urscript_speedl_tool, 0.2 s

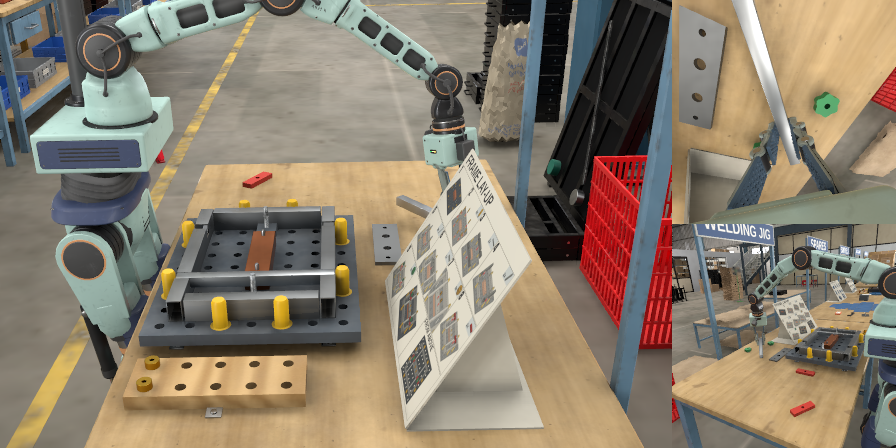R 240 642 1400, 13 98 -16, 80 -1 60, 19. Base. Camera 1523, -1 42 91, 100 2 0

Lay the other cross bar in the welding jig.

speedl(in_tool([0.025, -0.112, -0.202, 0.08, 0.05, 0.65]), a=5)
rq_move(239)
set_base([0.000, 0.000, 0.00])
